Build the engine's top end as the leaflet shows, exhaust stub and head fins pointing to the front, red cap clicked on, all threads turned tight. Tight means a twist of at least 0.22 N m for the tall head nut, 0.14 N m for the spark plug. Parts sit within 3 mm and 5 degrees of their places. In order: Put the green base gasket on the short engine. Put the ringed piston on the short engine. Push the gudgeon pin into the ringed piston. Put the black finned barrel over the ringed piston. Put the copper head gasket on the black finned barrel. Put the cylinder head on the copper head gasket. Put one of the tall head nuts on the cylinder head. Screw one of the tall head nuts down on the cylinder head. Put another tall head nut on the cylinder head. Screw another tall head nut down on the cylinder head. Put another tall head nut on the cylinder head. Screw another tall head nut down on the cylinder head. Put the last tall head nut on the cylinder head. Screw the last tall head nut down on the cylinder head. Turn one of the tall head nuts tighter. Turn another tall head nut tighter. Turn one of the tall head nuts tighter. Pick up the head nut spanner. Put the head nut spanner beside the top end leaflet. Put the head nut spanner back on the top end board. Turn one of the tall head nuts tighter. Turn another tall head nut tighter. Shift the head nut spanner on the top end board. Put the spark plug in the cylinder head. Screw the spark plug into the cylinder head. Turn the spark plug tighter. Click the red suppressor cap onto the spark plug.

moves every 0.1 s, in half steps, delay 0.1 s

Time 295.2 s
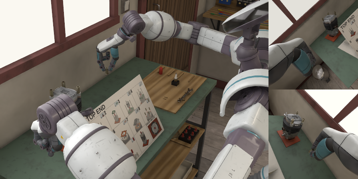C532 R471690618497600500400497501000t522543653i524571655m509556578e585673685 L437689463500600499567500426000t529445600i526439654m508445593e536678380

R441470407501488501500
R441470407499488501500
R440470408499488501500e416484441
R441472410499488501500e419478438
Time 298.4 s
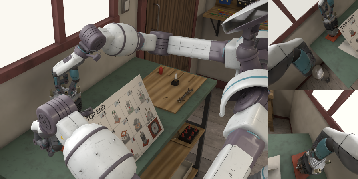C532 R435689559497600500404497473000t523543653i524571655m509556578e537671645 L437689463500600500567500426000t529445600i526439654m508445593e536678380

Rt501511497
R500502500
R500504500
hold
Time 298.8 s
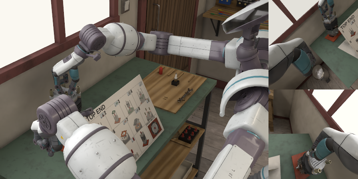C532 R435689559497600500404497473000t522543653i524571655m509556578e537671645 L437689463499600500567500426000t529445600i526439654m508445593e536678380

R500504500
hold
hold
hold
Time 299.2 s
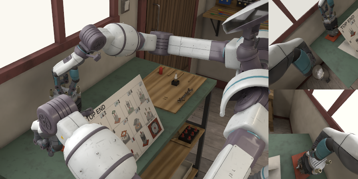C532 R435689559497600500404497473000t522543653i524571655m509556578e537671645 L437689463499600500567500426000t529445600i526439654m508445593e536678380

R499500501
R499498501501500501500
R500500503
R500500503503502500500
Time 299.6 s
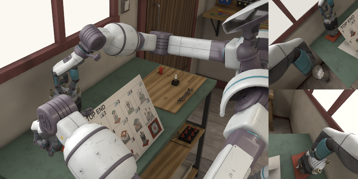C532 R435689559497600500404497473000t522543653i524571655m509556578e537671645 L437689463499600500567500426000t529445600i526439654m508445593e536678380

hold
R500498500501500501500
hold
hold
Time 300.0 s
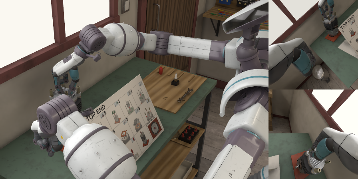C532 R434689560496600502403497474000t522543653i524571655m509556578e537671645 L437689463499600500567500426000t529445600i526439654m508445593e536678380

hold
R500502500
R500506500
R500508500
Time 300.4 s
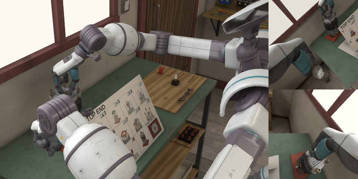C532 R434689560496600502404497474000t522543653i524571655m509556578e537671645 L437689463499600500567500426000t529445600i526439654m508445593e536678380

R500508500
R500508500
R500510500
R500508500
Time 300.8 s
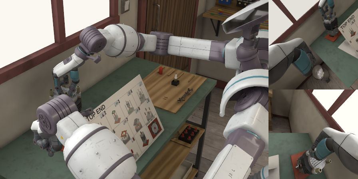C532 R434691560496600502404497474000t522543653i524571655m509556578e537672645 L437689463499600500567500426000t529445600i526439654m508445593e536678380

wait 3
Rt501505499i501495499
Rt501500500i500499500
Rt500499500i500501500
hold
R501498499499500499500
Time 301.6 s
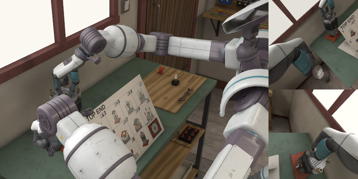C532 R434692560496600502404497474002t522542653i524573655m509556578e537672645 L437689463499600500567500426000t529445600i526439654m508445593e536678380

R501492496496500499500
R504490490494500500500
R506494481
R506498481
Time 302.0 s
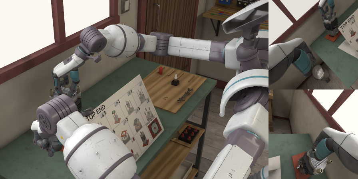C532 R435690559496600499404496474003t522542653i524574655m509556578e537673645 L437689463500600500567500426000t529445600i526439654m508445593e536678380

R502500489i500501500m500500502
hold
Rm500499509
Rt499499500m500497508
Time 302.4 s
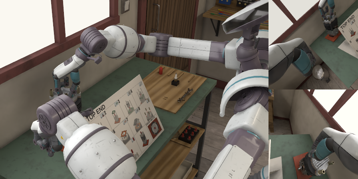C532 R436690556496600499404496474002t522542653i524574655m509556580e537673644 L437689463500600500567500426000t529445600i526439654m508445593e536678380

Rm500499509
R501500501i499501500m500500507
R510500507m500501504
R516500515m500500503
